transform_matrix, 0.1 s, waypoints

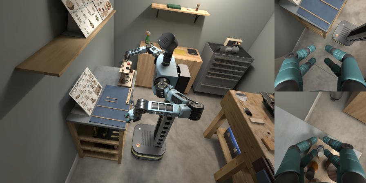R 457 -630 80, 17 -30 -94, -88 -47 0, 11, tips 18 -14 131, 19 14 131, -19 15 131, -19 -15 131. L 263 419 341, 24 -26 -93, -87 -48 -9, 21, tips 19 18 131, 19 -19 131, -19 -19 131, -19 18 131. Base. Camera 249 1031 1155, 0 -74 -67, -99 -9 11
right matrix: 0.443 -0.881 0.166 0.457 -0.828 -0.473 -0.300 -0.630 0.343 -0.004 -0.939 0.080; gripper: 0.011; thumb: 0.018 -0.014 0.131; index: 0.019 0.014 0.131; middle: -0.019 0.015 0.131; ring: -0.019 -0.015 0.131
left matrix: 0.424 -0.872 0.244 0.263 -0.838 -0.479 -0.259 0.419 0.343 -0.095 -0.935 0.341; gripper: 0.021; thumb: 0.019 0.018 0.131; index: 0.019 -0.019 0.131; middle: -0.019 -0.019 0.131; ring: -0.019 0.018 0.131
base: 0.000 0.000 0.000

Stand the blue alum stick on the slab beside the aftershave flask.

right matrix: 0.450 -0.880 0.154 0.457 -0.824 -0.475 -0.307 -0.630 0.344 0.011 -0.939 0.073; gripper: 0.012; middle: -0.019 0.002 0.126; ring: -0.019 -0.001 0.125
left matrix: 0.424 -0.873 0.242 0.263 -0.838 -0.480 -0.261 0.419 0.344 -0.092 -0.934 0.341; thumb: 0.019 0.019 0.132
